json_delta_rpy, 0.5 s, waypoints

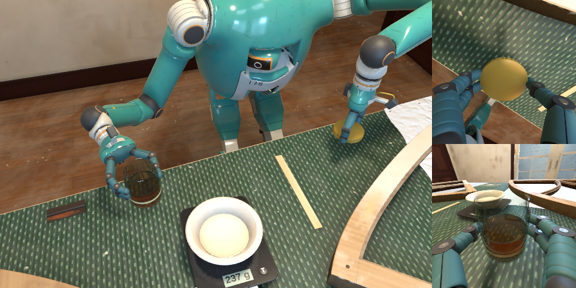R 466 -456 72, 91 38 -17, 39 -92 1, 71, tips 0 -45 145, 12 43 147, -12 43 147. L 442 107 76, -1 0 -100, 67 -74 -1, 70, tips 0 44 145, 12 -43 147, -12 -43 147. Camera 1010 -420 713, -68 19 -71, 27 96 -1

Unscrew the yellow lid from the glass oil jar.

{"right": {"position": {"x": 3.7, "y": -23.7, "z": -19.1}, "rotation": {"roll": 0.0, "pitch": 0.1, "yaw": -0.4}, "grip": 0.45, "thumb": {"thumb_x": 0.0, "thumb_y": 35.3, "thumb_z": -8.2}, "index": {"index_x": 0.0, "index_y": -30.0, "index_z": -5.9}, "middle": {"middle_x": 0.0, "middle_y": -30.0, "middle_z": -5.9}}, "left": {"position": {"x": -0.3, "y": -0.7, "z": -52.2}, "rotation": {"roll": 0.0, "pitch": -0.1, "yaw": -1.2}, "grip": 0.44, "thumb": {"thumb_x": 0.0, "thumb_y": -35.8, "thumb_z": -8.7}, "index": {"index_x": 0.0, "index_y": 29.3, "index_z": -5.2}, "middle": {"middle_x": 0.0, "middle_y": 29.5, "middle_z": -5.1}}}
